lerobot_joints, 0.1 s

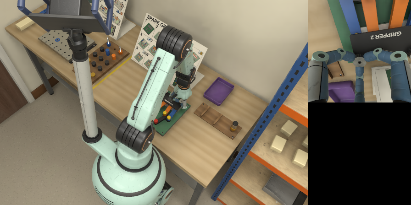R joints -7 29 125 -3 20 -41, 375 46 45, -1 0 -100, 64 77 -1, 20, tips 0 -18 132, 16 9 132, -16 9 132. Torso joints 286. Base. Camera -372 -378 1322, 43 35 -83, 64 -77 0
{"j1.pos": -6.8, "j2.pos": 28.9, "j3.pos": 124.5, "j4.pos": -3.1, "j5.pos": 20.0, "j6.pos": -40.7, "grip.pos": 14, "thumb_x.pos": 0.0, "thumb_y.pos": -18.1, "thumb_z.pos": 131.7, "index_x.pos": 15.8, "index_y.pos": 8.8, "index_z.pos": 131.6, "middle_x.pos": -15.6, "middle_y.pos": 9.2, "middle_z.pos": 131.6, "t1.pos": 286.5, "forward.pos": 0.0, "left.pos": 0.0, "turn_left.pos": 0.0}

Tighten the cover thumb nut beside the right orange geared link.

{"j1.pos": -6.6, "j2.pos": 28.9, "j3.pos": 124.5, "j4.pos": -2.2, "j5.pos": 20.0, "j6.pos": -13.5, "grip.pos": 4, "thumb_x.pos": 0.0, "thumb_y.pos": -10.7, "thumb_z.pos": 127.9, "index_x.pos": 4.1, "index_y.pos": 3.0, "index_z.pos": 124.5, "middle_x.pos": -5.2, "middle_y.pos": 2.9, "middle_z.pos": 125.1, "t1.pos": 286.5, "forward.pos": 0.0, "left.pos": 0.1, "turn_left.pos": 0.0}
